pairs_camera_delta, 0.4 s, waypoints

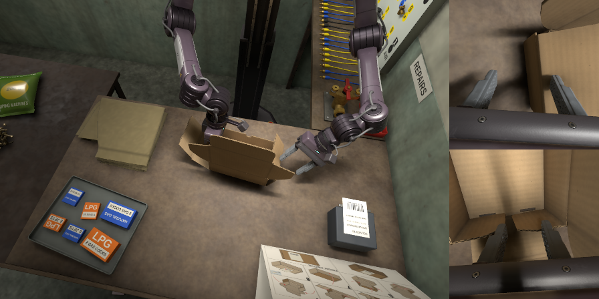R -34 -10 886, -8 62 78, -28 74 -61, 44. L 226 50 853, -59 54 60, -76 -61 -20, 69. Base. Camera 857, 3 -48 -87

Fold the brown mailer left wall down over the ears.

R: position x=-1 y=+1 z=+4 rotation rx=+0.3 ry=+0.3 rz=+0.2 | L: position x=-67 y=-14 z=+13 rotation rx=+3.8 ry=-1.9 rz=+2.8 grip=-3
